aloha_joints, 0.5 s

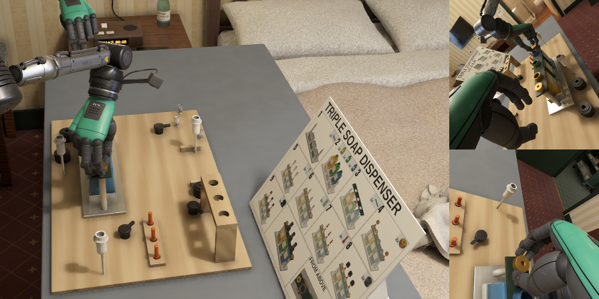R joints 136 8 -125 77 126 -110 173, 502 -97 130, 0 0 -100, -50 -87 0, 19, tips 14 30 124, 23 63 125, 6 64 125, -10 43 56, -22 42 50. L joints 136 82 -110 100 143 -73 -66, 476 278 204, 13 -28 -95, -15 94 -30, 28, tips 15 -25 124, 24 -68 125, 7 -68 125, -10 -40 66, -21 -39 60. Torso joints 168. Base. Camera 483 -1174 902, 20 80 -56, 98 -22 4
[2.380, 1.426, -1.920, 1.747, 2.501, -1.270, -1.151, 0.29, 0.015, -0.025, 0.124, 0.024, -0.068, 0.125, 0.007, -0.068, 0.125, -0.010, -0.040, 0.066, -0.021, -0.039, 0.060, 2.374, 0.142, -2.186, 1.352, 2.191, -1.913, 3.011, 0.20, 0.014, 0.030, 0.124, 0.023, 0.063, 0.125, 0.006, 0.064, 0.125, -0.010, 0.043, 0.056, -0.022, 0.042, 0.050, 0.168, 0.000, 0.000, 0.000]

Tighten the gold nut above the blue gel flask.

[2.380, 1.427, -1.919, 1.747, 2.501, -1.270, -1.150, 0.29, 0.015, -0.025, 0.124, 0.024, -0.068, 0.125, 0.007, -0.068, 0.125, -0.010, -0.040, 0.066, -0.021, -0.039, 0.060, 2.385, 0.149, -2.179, 1.381, 2.162, -1.905, 2.971, 0.28, 0.014, 0.027, 0.124, 0.024, 0.068, 0.125, 0.006, 0.069, 0.126, -0.010, 0.041, 0.059, -0.022, 0.040, 0.055, 0.168, 0.000, 0.000, 0.000]
